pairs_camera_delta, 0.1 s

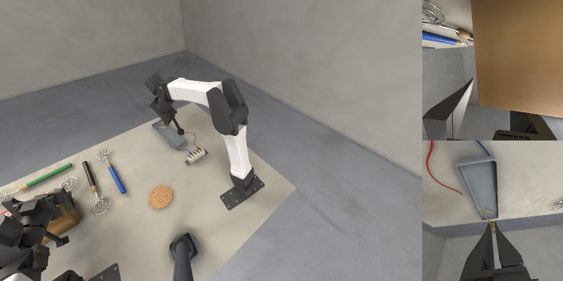R -215 -81 752, -41 28 87, -67 56 -50, 9. L -528 194 525, -42 -54 73, -90 14 -42, 75. Camera 642, 0 -65 -76

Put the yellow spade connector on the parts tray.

R: position x=+12 y=+35 z=+11 rotation rx=-1.7 ry=+1.2 rz=-1.2 grip=-9 | L: position x=+0 y=+0 z=+0
